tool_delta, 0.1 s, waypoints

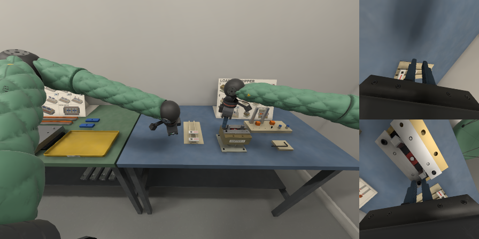R 250 413 529, 0 100 0, -42 0 -91, 13. L -41 428 501, 0 87 50, -19 -49 85, 15. Base. Camera 542, 0 58 81, 100 0 0

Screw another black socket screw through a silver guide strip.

R500500500500500398500 L500500500500500500500 B500501500
